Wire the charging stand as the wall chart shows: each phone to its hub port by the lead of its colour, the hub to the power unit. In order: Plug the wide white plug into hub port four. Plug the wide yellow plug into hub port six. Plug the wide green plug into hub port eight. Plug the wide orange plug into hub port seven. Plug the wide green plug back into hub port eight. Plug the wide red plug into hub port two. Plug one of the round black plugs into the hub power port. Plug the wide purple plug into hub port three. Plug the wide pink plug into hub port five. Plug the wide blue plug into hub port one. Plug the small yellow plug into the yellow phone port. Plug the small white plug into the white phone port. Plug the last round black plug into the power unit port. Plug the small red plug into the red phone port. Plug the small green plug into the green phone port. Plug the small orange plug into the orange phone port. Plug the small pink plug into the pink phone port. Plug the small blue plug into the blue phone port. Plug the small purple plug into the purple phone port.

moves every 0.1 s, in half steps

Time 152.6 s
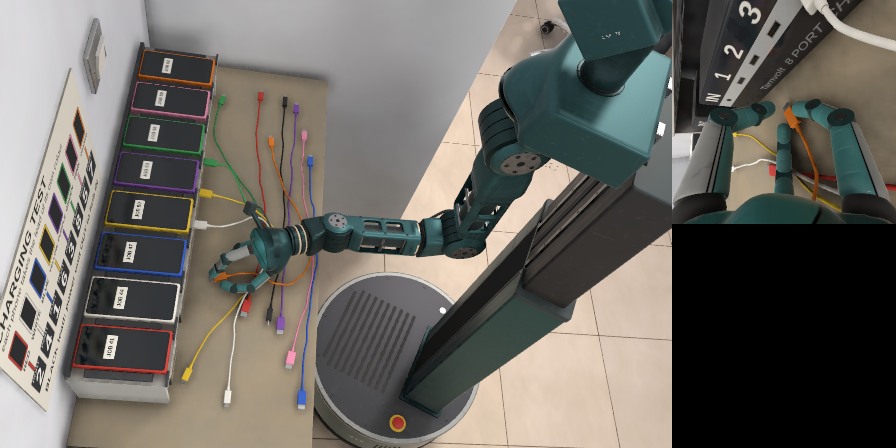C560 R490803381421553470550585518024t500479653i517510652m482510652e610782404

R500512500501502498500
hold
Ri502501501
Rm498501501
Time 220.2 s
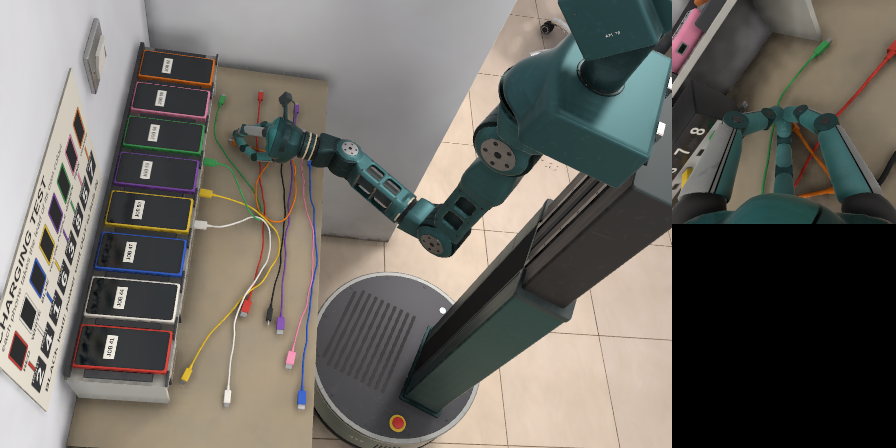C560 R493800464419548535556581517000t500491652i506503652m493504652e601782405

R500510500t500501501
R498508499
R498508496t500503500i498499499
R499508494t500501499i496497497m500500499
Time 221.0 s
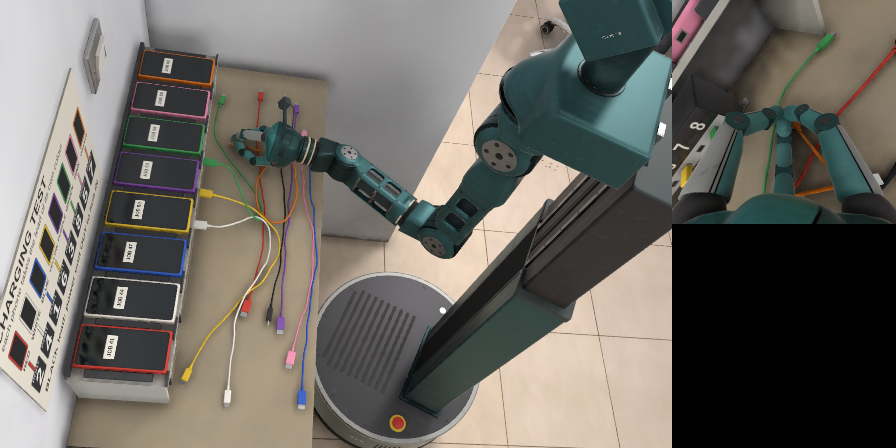C560 R493801461419547535555581518000t500491652i507504653m494503651e601782404

R498508492
R498506492i495497497m502499499
R500506493
R499502494
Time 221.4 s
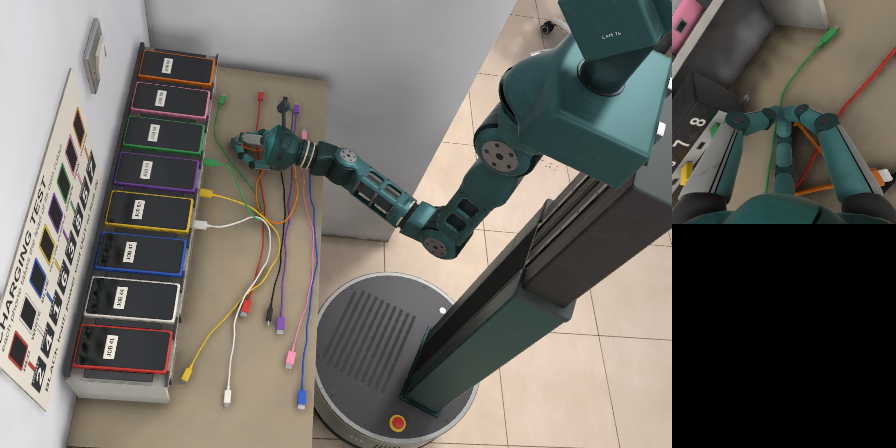C560 R492802459419547535555581518000t500491652i507504653m494504651e602782404

R499496497m502499499
R500488500
R501484506
R501486506
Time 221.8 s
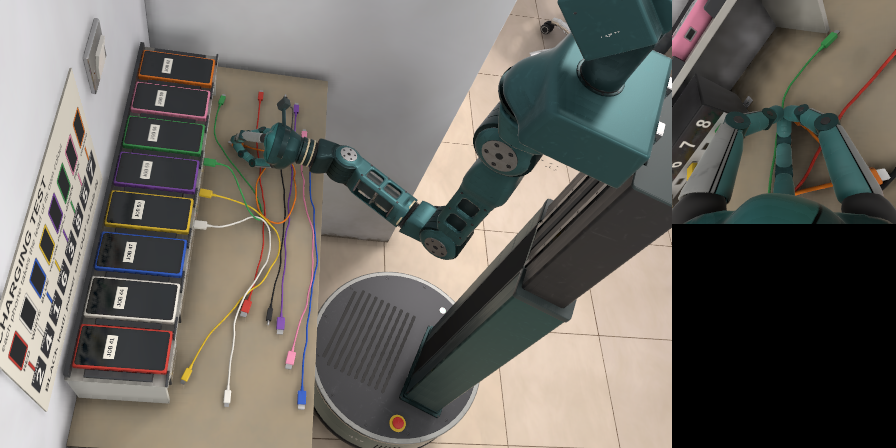C560 R492799460419548535556581517000t500491652i507504653m493504652e602782404

hold
R500498500
hold
hold
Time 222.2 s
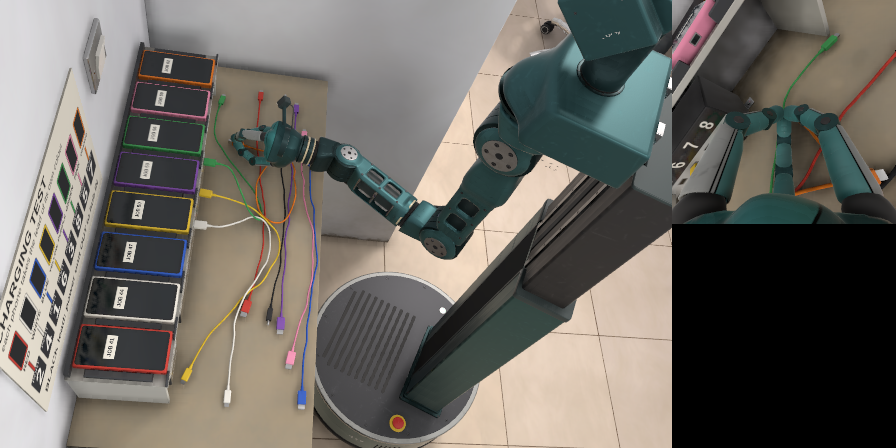C560 R492799460419548535556581517000t500491652i507504653m493504652e602782404

R509498501490498501500t500502499i497498498m501500499
R517496499480496501500t500495500i504502499m494503500
R522494500477496502500t500489500i512507500m487507501
R521494501477496502500t500487500i514508500m486508501
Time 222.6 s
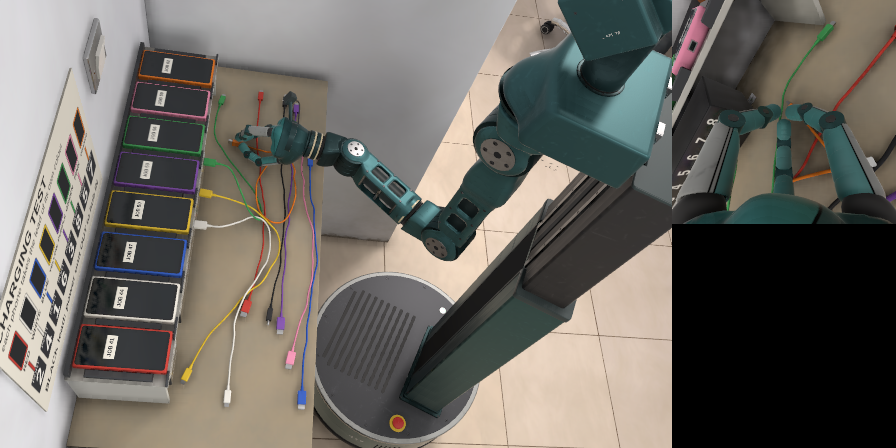C560 R496798460418551527554584508014t500484652i512507652m486508652e603782403

R521494501477494502500m490506501
R521496501477494502500
R521496501477494502500i502501500m499501500
R518496502478496500500
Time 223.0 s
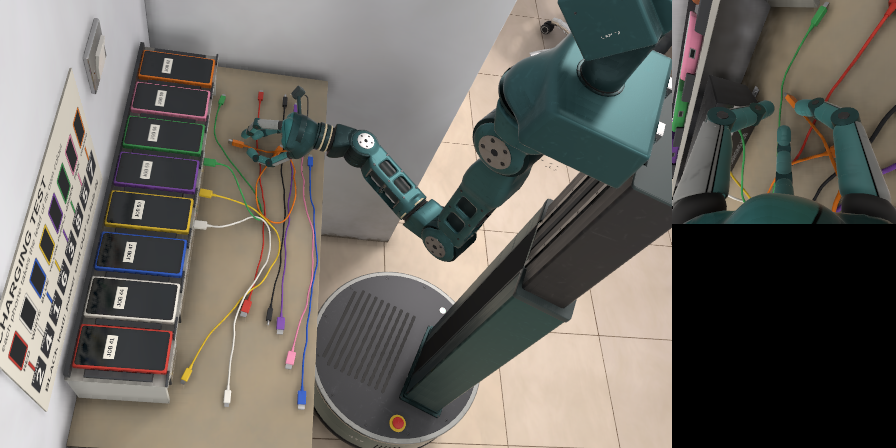C560 R500797460416553514553585496030t500478652i521512652m479512652e603782403

R511496502i499500500
R503498499496500500500m501499500
hold
Ri499499500
hold
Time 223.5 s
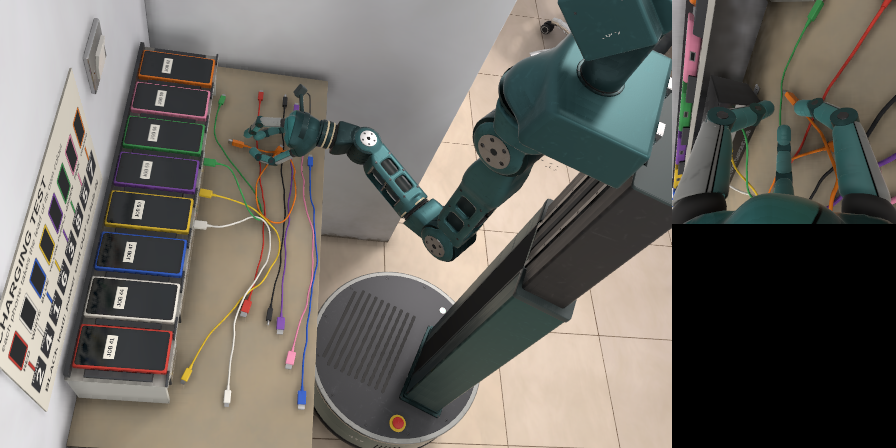C560 R501797460417554512553584493029t500478652i520511652m480511652e603782403

hold
R490502508500498500500t500504500i496498500m504498500
R479504518t500506498i492495496m509495496
R474504521500496500500t500501500i499499500m501499500
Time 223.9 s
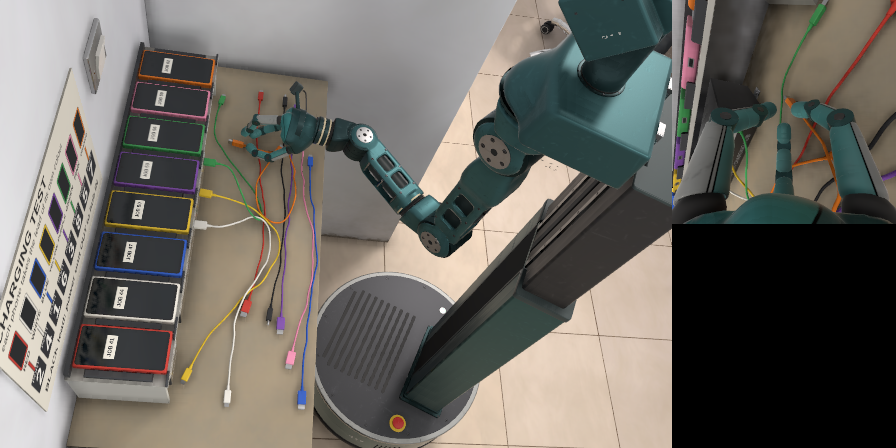C560 R498797462416554511553584493018t500482651i515509651m485509651e601782405

R475504520t500502499i496498498m504498498
R475502520500498500500t500510496i487493494m512493494
R478502516500498500500t500499500i500500501m500500501
R486508510t500506498i493496497m507496497
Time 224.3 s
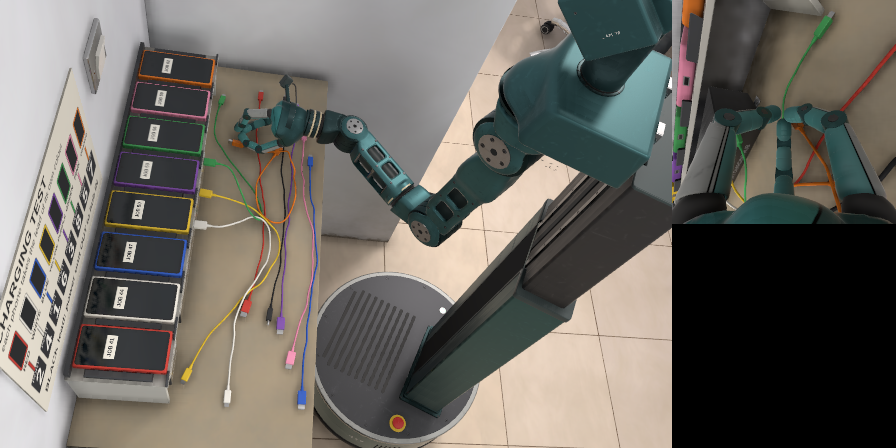C560 R493798466416554509554584494008t500485650i509505649m490506649e596782410

R495512504t500495503i508504504m493504504
R499512502m495503503
R500510500
R500506496t500498501
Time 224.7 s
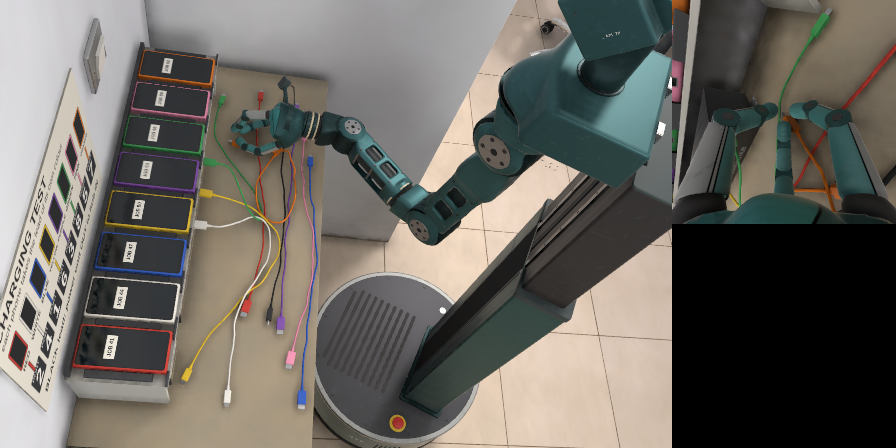C560 R493800466416554509553584494017t500483652i515509652m486508652e595782411

R500504493m498501501
R498504492m497502501
R498504492
R499504490
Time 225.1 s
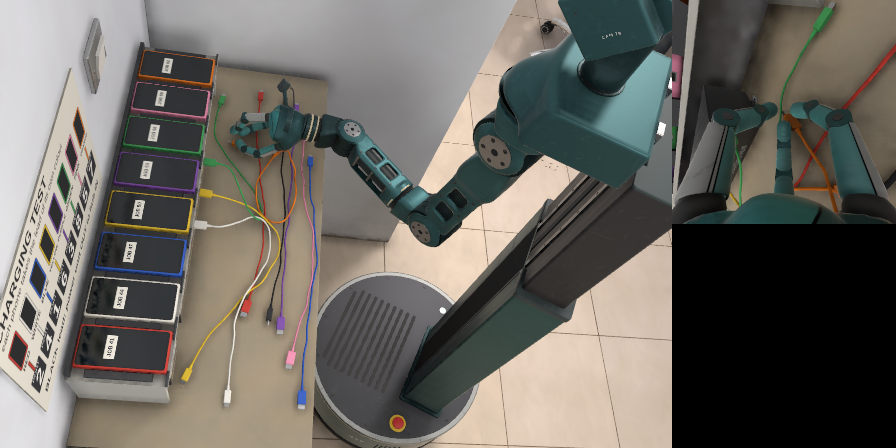C560 R493800464416554509553584494018t500482652i515509652m487508651e596782410

R499504490m495503502
hold
hold
R500504500500500500500m495503502
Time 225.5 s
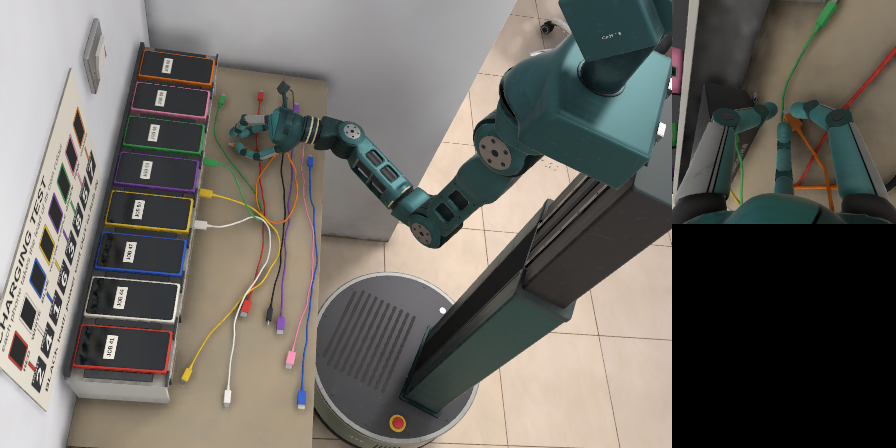C560 R493800463416554509553584494020t500482652i515509652m484509652e596782410

hold
hold
Rm501499500
Rm503498499
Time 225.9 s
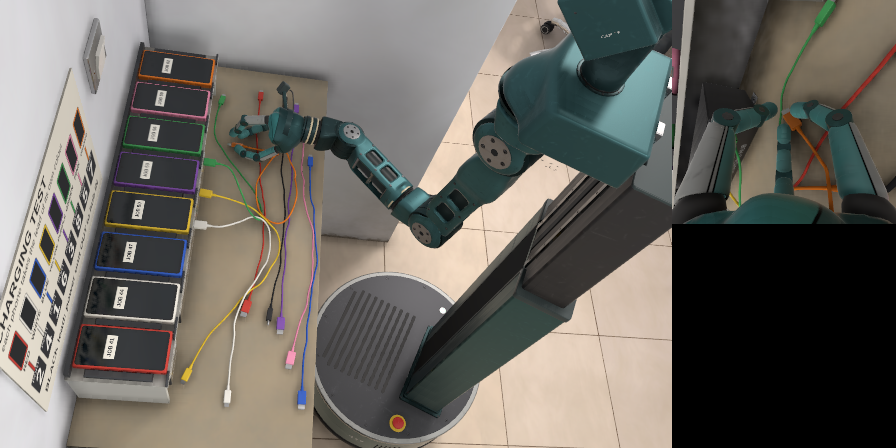C560 R493801463416554509553584494022t500482652i515509652m481511653e597782409

hold
R501502498
R499504497
R499506497
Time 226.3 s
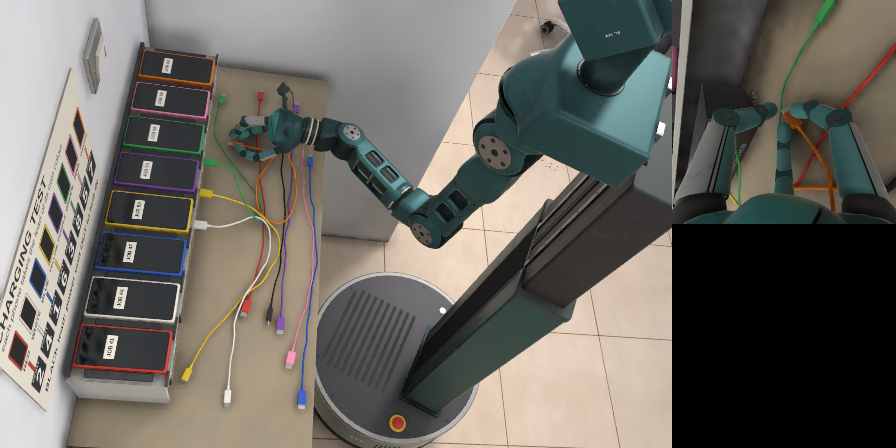C560 R493801463416554509553584494020t500482652i515509652m484509653e597782409

R499506497
R499508497
R499510497
R500508500
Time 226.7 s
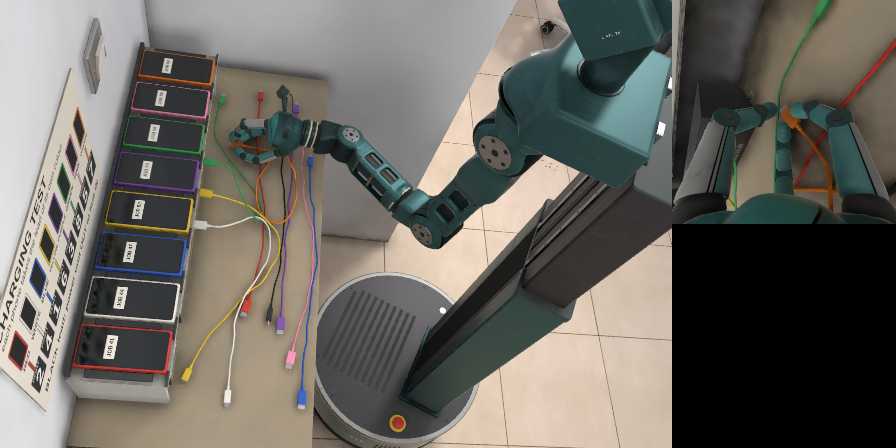C560 R493803462416554509553584494020t500482652i515509652m484509653e597782409

R500508500
R500508500
R500508500
R500510500
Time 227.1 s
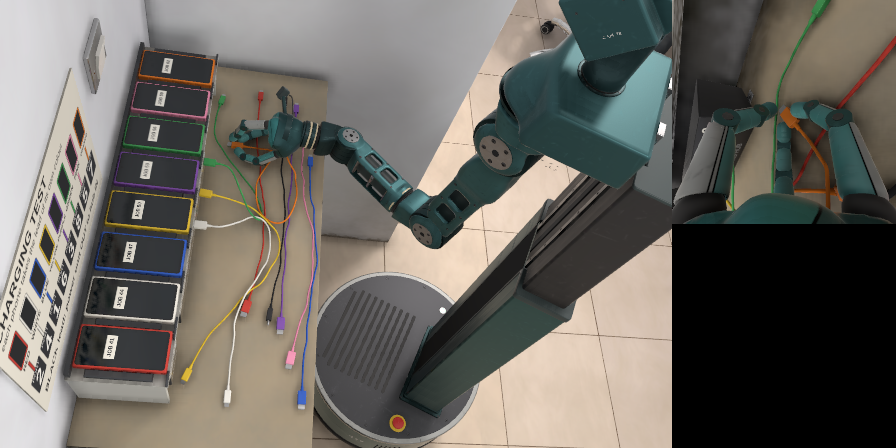C560 R493804462416553509553585494020t500482652i516509652m484509652e597782409

R499512502
R499514502i500500501
hold
hold
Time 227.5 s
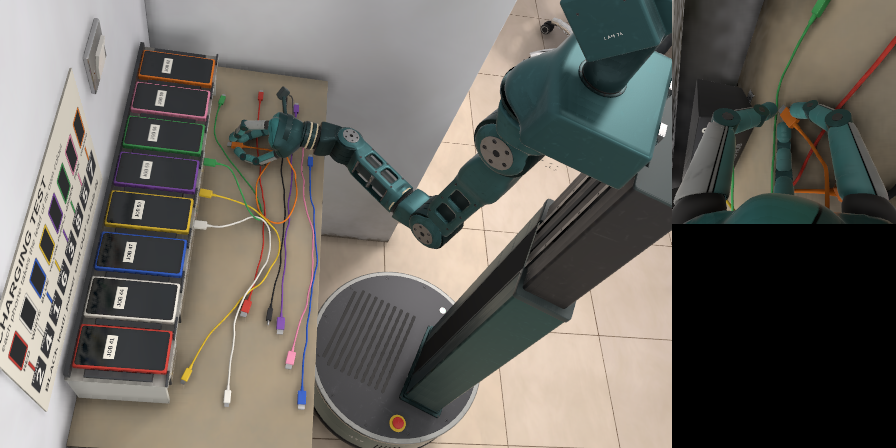C560 R493804462416553509552585494019t500482652i515509652m485509652e596782409

Rt500502500i501501501
R500516500t500505500
Ri501501500
R500518500t500500499i498499500m501499500
Rt500503498i493496497m507496497
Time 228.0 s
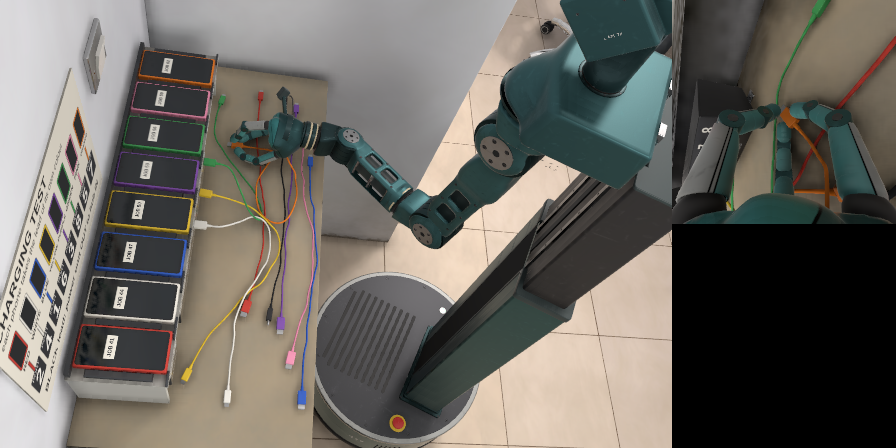C560 R493804462415553509552585495016t500486652i515509652m485509652e597782409

R499520502t500508495i487492493m513493493
Rt500511494i483490490m516491490
Rm516491491
hold
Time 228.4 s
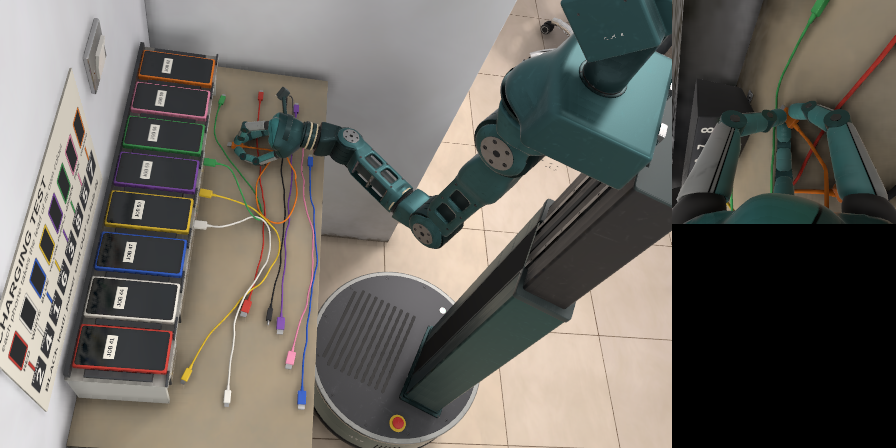C560 R493804462416553509552585494007t500495646i513508651m486508651e596782410

Rt500501500
R500514500
R500508500
R500502500
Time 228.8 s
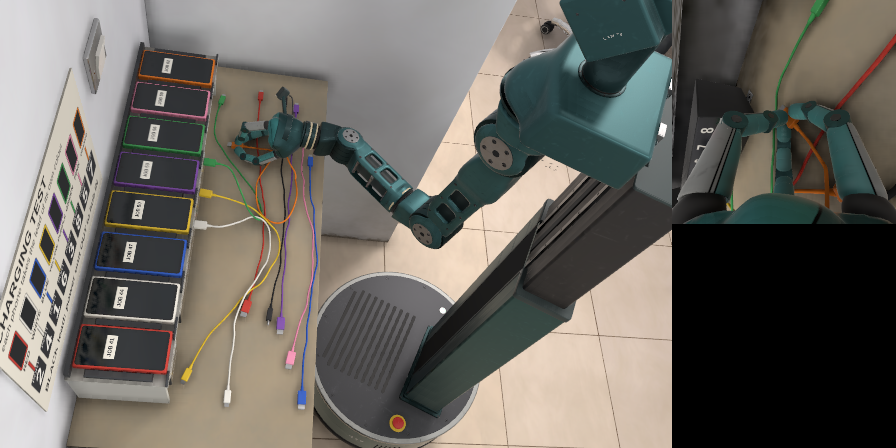C560 R493804462416553509553585494007t500496646i513508651m486508651e597782409

R500498500
R500492500
R500486500
R500472500
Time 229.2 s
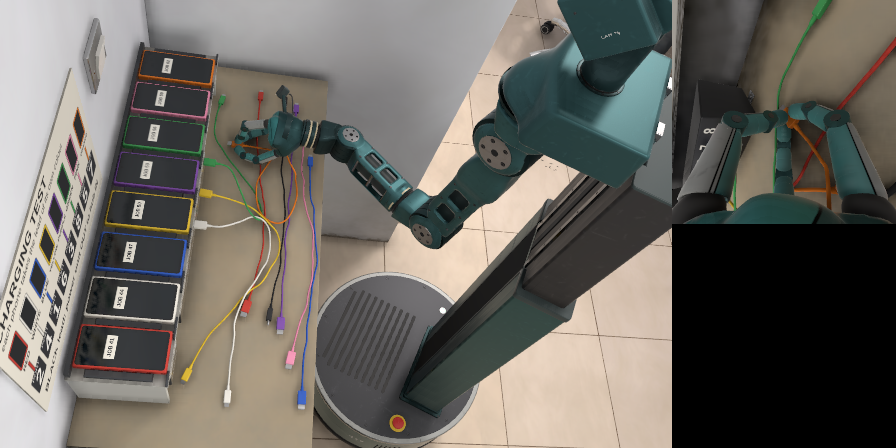C560 R493803462416554509553584494007t500496646i513508651m486508651e597782409

R500464500
R500474500
R500490500
hold
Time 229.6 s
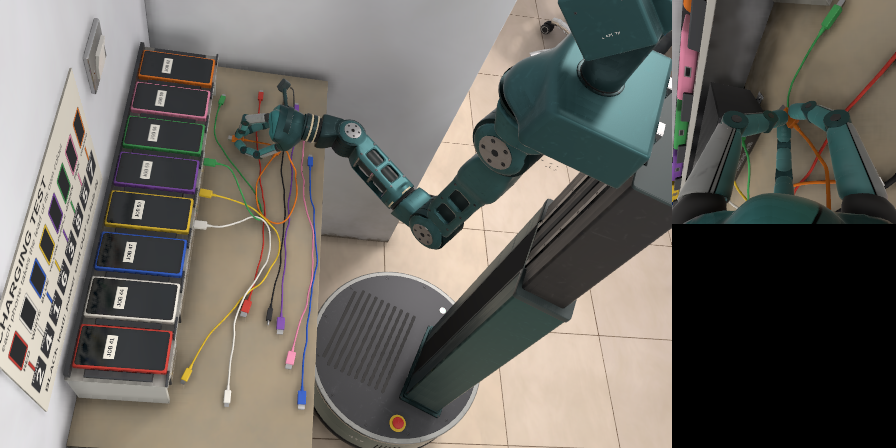C560 R493798462416554509553584494007t500496646i513508651m486508651e597782409

hold
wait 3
R504474493501498503500
R506448483501496506500
R501436453502494504500
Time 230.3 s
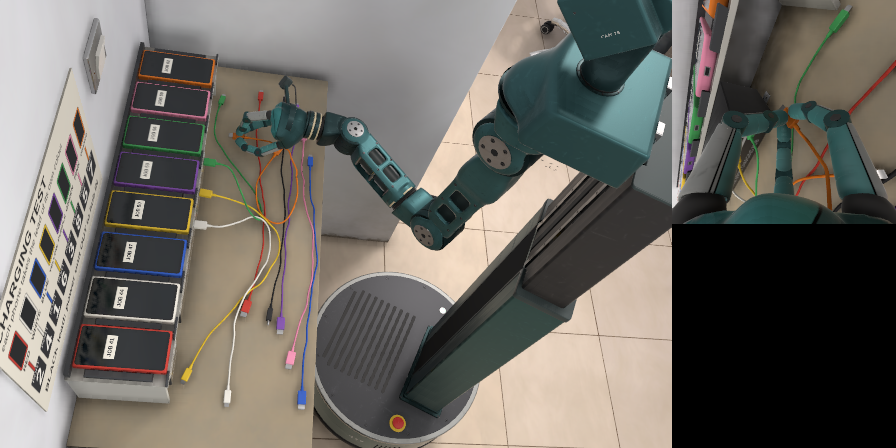C560 R493792461415552508552585495007t500496646i513508651m486508651e598782408

R495438423503494502500
R490456398502492501500
R485482390500492500500
R482514405501498498500
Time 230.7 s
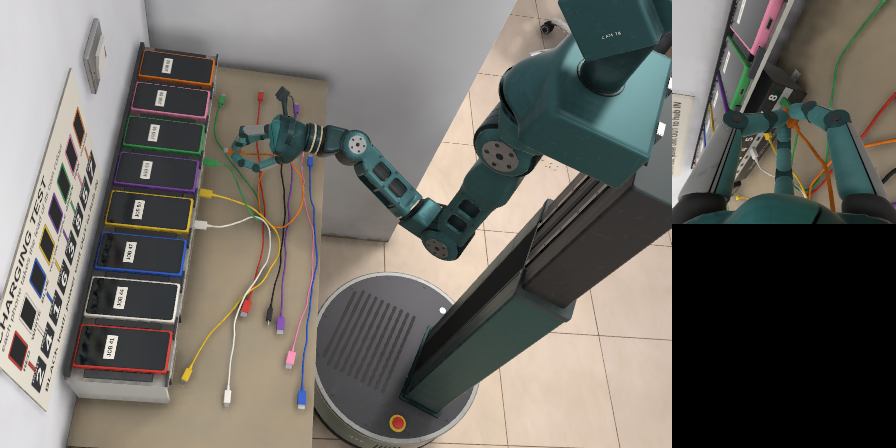C560 R491783441415552505552586499007t500496646i513508651m486508651e604782403

R482538431502502494500
R473542464500502496500
R466532490
R476516501
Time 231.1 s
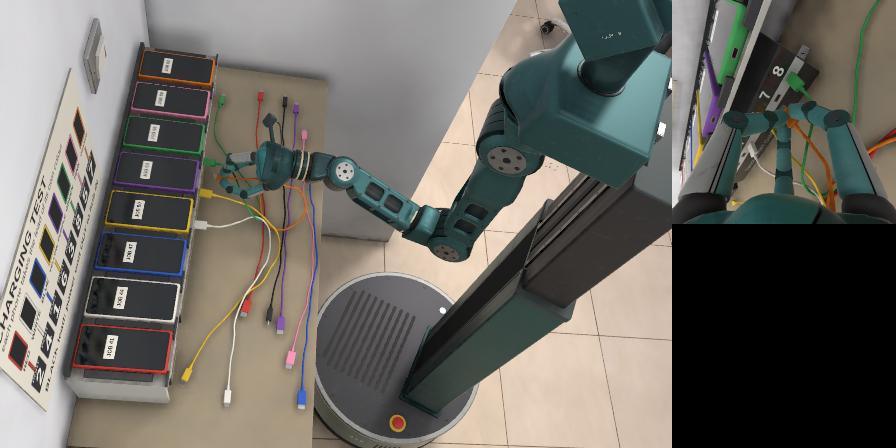C560 R486791432416554506554584499007t500496646i513508651m486508651e604782403

hold
Rt500501500i483490491m517490491
hold
hold
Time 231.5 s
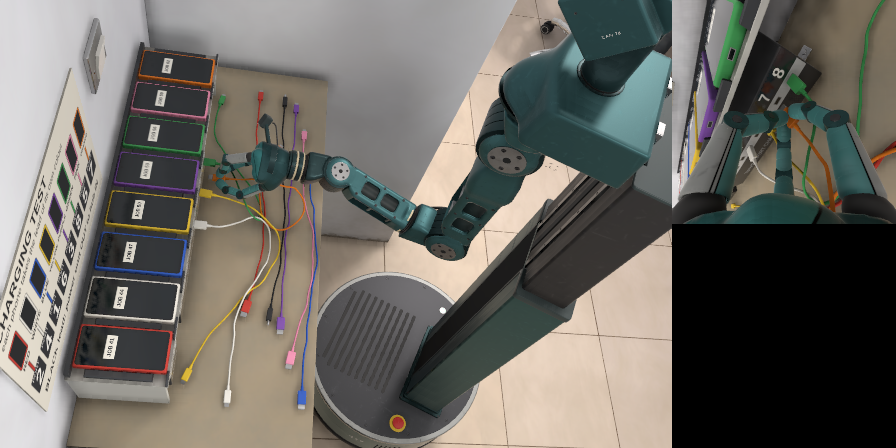C560 R485791432416554506554584499006t500497646i513508652m486508652e604782403

Rt500501500i482490490m518490490
hold
Rt500501500
R500500500
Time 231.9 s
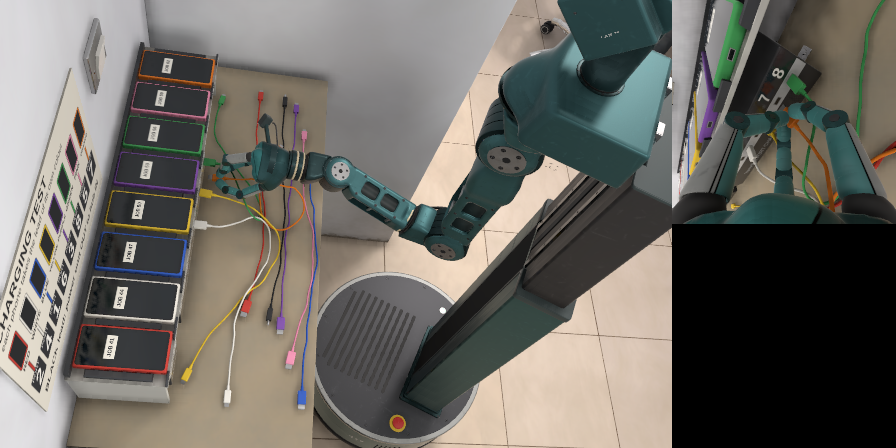C560 R485791432416554506554584499005t500498646i513507652m486508652e604782403

R493502500t500501500
R486502500m518489490
R484500502
R487500501
